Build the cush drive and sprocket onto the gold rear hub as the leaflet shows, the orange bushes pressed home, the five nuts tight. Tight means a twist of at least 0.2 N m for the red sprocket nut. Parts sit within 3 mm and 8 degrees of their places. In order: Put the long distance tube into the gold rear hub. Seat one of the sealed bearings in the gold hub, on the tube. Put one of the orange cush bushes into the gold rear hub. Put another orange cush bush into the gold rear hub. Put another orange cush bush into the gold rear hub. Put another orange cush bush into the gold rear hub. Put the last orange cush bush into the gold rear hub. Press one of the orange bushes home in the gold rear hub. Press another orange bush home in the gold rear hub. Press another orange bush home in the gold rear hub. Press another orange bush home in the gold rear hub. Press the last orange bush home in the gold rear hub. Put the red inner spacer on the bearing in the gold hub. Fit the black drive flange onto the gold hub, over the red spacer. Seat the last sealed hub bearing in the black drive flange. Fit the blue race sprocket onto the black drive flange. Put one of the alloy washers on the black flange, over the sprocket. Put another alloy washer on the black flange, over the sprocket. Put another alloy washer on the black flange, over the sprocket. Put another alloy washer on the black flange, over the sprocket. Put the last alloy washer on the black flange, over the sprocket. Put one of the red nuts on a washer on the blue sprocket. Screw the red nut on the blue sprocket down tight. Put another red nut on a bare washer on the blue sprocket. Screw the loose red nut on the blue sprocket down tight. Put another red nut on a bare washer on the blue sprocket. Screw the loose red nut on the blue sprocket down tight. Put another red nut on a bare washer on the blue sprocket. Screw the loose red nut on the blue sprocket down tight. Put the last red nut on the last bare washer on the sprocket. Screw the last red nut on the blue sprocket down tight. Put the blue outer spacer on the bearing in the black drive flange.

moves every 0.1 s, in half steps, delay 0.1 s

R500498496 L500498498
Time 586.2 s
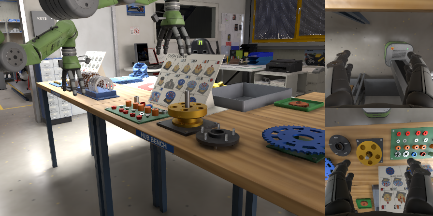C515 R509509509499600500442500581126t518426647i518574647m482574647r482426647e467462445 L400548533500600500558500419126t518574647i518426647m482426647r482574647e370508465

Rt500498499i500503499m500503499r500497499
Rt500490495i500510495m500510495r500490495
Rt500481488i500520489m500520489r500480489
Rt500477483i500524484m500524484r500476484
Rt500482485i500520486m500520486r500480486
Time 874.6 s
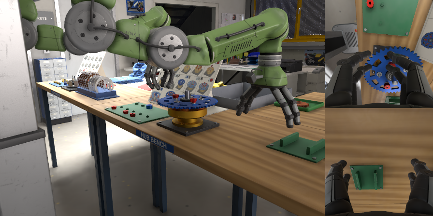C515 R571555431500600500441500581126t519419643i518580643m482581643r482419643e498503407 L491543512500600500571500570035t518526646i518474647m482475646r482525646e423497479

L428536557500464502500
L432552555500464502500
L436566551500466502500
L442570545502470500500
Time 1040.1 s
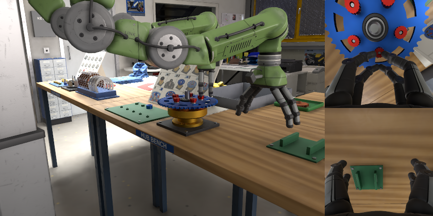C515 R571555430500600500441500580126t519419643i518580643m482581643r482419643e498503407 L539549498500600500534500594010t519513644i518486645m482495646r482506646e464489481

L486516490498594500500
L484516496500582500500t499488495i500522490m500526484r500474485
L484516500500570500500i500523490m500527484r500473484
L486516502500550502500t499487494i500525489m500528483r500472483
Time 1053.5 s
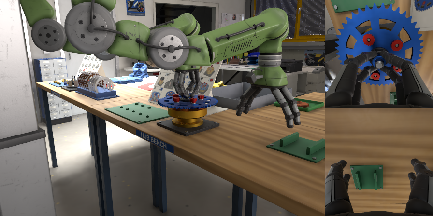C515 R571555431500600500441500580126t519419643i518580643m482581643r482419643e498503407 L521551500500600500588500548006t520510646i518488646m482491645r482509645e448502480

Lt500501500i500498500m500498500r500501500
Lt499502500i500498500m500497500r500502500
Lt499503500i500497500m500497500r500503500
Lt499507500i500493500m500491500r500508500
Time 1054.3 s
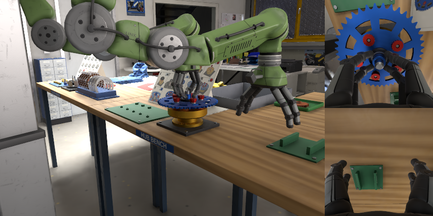C515 R571555431500600500441500580126t519419643i518580643m482581643r482419643e498503407 L521550500500600501588500548026t519521646i518480646m482480646r482521647e448502480

Lr500499500
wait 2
L496476500r500499500
L494450502t500503500i500497500m500496500r500503500e506482502
L478434506t500509500i500491500m500491500r500509500e496478504
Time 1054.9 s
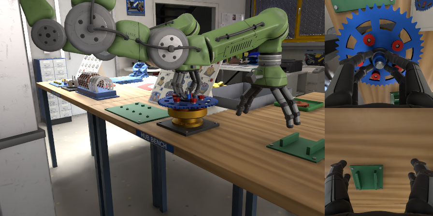C515 R571555431500600500441500580126t519419643i518580643m482581643r482419643e498503407 L521547500500600501588500548025t518520646i518480646m482480647r482520646e448500480

L456432512t500512500i500488500m500488500r500512500e476470504
Re502502502 L430442519i500490500r500510500
L410458523m500494500
L408474525
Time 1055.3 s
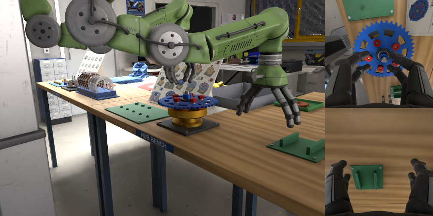C515 R571555431500600500441500580126t519419643i518580643m482581643r482419643e498503407 L511534503501600501588499548047t518532646i518469646m482469647r482532647e438496480

L418478523
L434484519
L448488514
L460492510
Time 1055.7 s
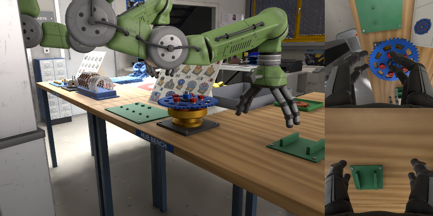C515 R571555431500600500441500581126t519419643i518580643m482581643r482419643e498503407 L495530508501600501588499548049t518533646i518467646m482467647r482533647e427494479

L472494506
L484498504
hold
hold
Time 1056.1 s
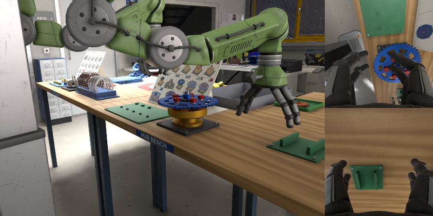C515 R571555431500600500441500580126t519419643i518580643m482581643r482419643e498503407 L490529509500600501588500548049t518533646i518467646m482467647r482533647e425494479

hold
hold
hold
hold
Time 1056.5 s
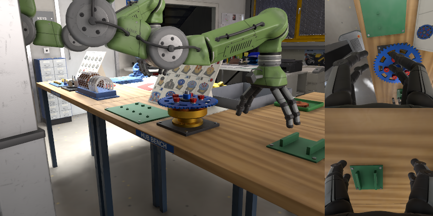C515 R571555431500600500441500580126t519419643i518580643m482581643r482419643e498503407 L490529509500600501588500548049t518533646i518467646m482467647r482533647e425494479

hold
hold
hold
hold
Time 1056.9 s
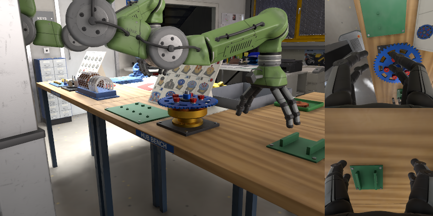C515 R571555431500600500441500580126t519419643i518580643m482581643r482419643e498503407 L490529509500600501588500548049t518533646i518467646m482467647r482533647e425494479

done
